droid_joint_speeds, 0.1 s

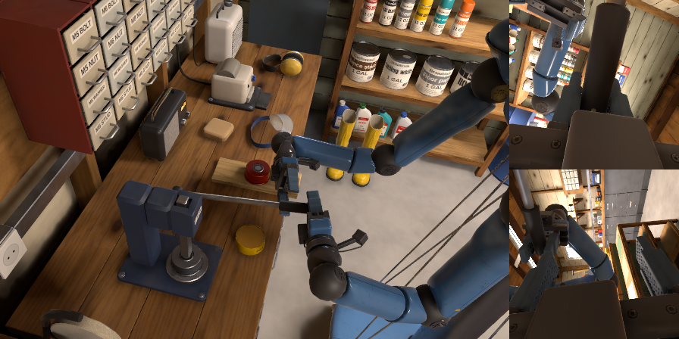R joints -5 24 73 90 -100 1, 520 40 206, -26 97 -3, 10 0 -99, 94. L joints 20 4 121 91 -95 44, 461 116 310, 26 -96 -5, 17 0 99, 30. Torso joints 746. Camera 502 807 1084, 11 -69 -71, -97 -23 7

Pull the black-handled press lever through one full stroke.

[0.01, 0.01, -0.01, 0.00, 0.00, -0.01, 0.00, -0.06, 0.48, 0.09, 0.13, 0.07, 1.24, 1.00, 0.000]
